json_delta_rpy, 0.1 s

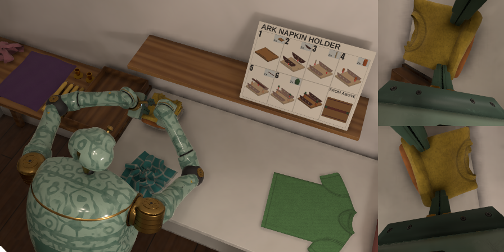R 684 -62 64, 48 16 -86, 88 -7 47, 1. L 681 48 64, 48 -16 -86, -88 -9 -47, 1. Base. Camera -480 -658 1648, 57 24 -78, 40 -92 1

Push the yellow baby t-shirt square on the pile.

{"right": {"position": {"x": -2.6, "y": 0.2, "z": 0.5}, "grip": 0.06}, "left": {"position": {"x": -2.9, "y": -0.1, "z": 1.0}, "grip": 0.06}}
